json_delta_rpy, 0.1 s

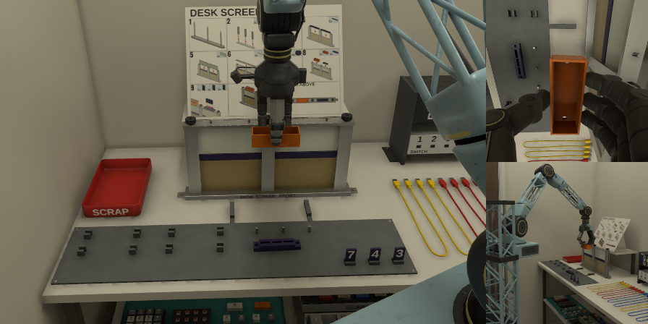R 748 -77 243, 4 -2 -100, 88 -47 4, 40, tips 0 -33 176, 30 30 178, 0 30 178, -30 30 178. Base. Camera -116 449 761, 76 -39 -52, -46 -89 -1

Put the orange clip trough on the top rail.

{"arm": {"position": {"x": 18.5, "y": 10.9, "z": 10.2}, "rotation": {"roll": 0.1, "pitch": -0.1, "yaw": 0.3}, "grip": 0.17}}
